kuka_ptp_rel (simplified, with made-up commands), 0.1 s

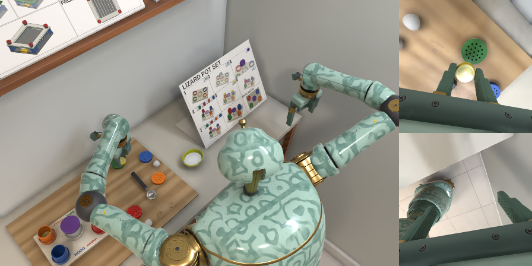R joints 40 130 -26 123 152 -94 39, 305 -458 185, -1 1 -100, 0 -100 -1, 110. L joints 97 29 -79 78 119 -120 123, 606 183 71, 9 5 -99, 57 -82 1, 33. Torso joints 259. Base. Camera -231 405 1199, 52 -37 -77, -58 -81 0

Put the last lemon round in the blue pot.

L: PTP_REL {A1 0.70, A2 4.08, A3 -0.66, A4 4.16, A5 1.26, A6 -0.27, A7 2.50}
L: GRIP(30.7)
